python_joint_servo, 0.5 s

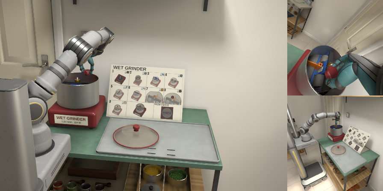R joints 48 46 52 63 1 75 -76, 556 -67 1084, 0 0 -100, 40 92 0, 33, tips 13 16 104, 20 61 105, 5 62 105. Torso joints 578. Base. Camera -795 -447 1506, 93 6 -37, 8 -100 4
arm.servo_j([0.838, 0.802, 0.909, 1.094, 0.021, 1.303, -1.332])
arm.gripper.move(0.033)
arm.move_thumb(0.013, 0.016, 0.104)
arm.move_index(0.020, 0.061, 0.105)
arm.move_middle(0.005, 0.062, 0.105)
torso.move(0.578)
base.move(0.000, 0.000, 0.000)

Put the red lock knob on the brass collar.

arm.servo_j([0.599, 0.936, 0.881, 0.894, -0.047, 1.367, -1.341])
arm.gripper.move(0.018)
arm.move_thumb(0.015, 0.034, 0.100)
arm.move_index(0.019, 0.053, 0.104)
arm.move_middle(0.004, 0.054, 0.103)
